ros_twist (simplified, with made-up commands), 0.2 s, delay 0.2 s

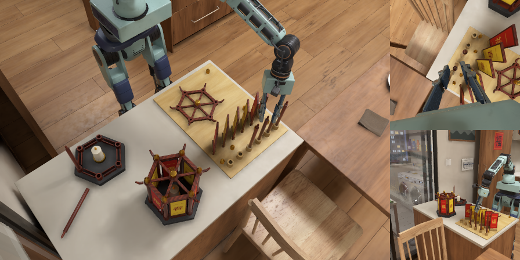R 737 101 197, 20 -20 -96, -71 -71 0, 34. Base. Camera 1036 -583 1190, -37 37 -85, 66 75 4

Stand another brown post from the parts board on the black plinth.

twist: {linear: {x: 0.001, y: 0.002, z: -0.044}, angular: {x: 0.00, y: 0.00, z: 0.00}}
gripper: {position: 0.034}
cmd_vel: {linear: {x: 0.000, y: 0.000}, angular: {z: 0.00}}
